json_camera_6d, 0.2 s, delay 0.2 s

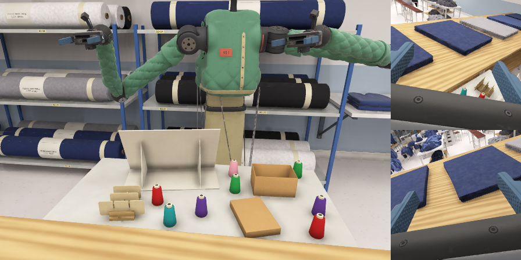R -458 -340 1015, -18 44 -88, -98 -3 18, 110. L 325 -302 914, -75 30 -59, -65 -17 74, 110. Base. Camera 653, 0 -93 -36
{"right": {"position": [-0.458, -0.340, 1.015], "rotation": [-0.059, -0.897, -0.439, -0.982, -0.025, 0.185], "gripper": 0.110}, "left": {"position": [0.325, -0.302, 0.914], "rotation": [-0.119, -0.938, -0.325, -0.651, -0.173, 0.739], "gripper": 0.110}, "base": [0.000, 0.000, 0.000]}

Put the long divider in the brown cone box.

{"right": {"position": [-0.440, -0.304, 0.994], "rotation": [-0.044, -0.873, -0.486, -0.993, -0.014, 0.115], "gripper": 0.110}, "left": {"position": [0.325, -0.303, 0.914], "rotation": [-0.119, -0.938, -0.325, -0.651, -0.173, 0.739], "gripper": 0.110}, "base": [0.000, 0.000, -0.001]}
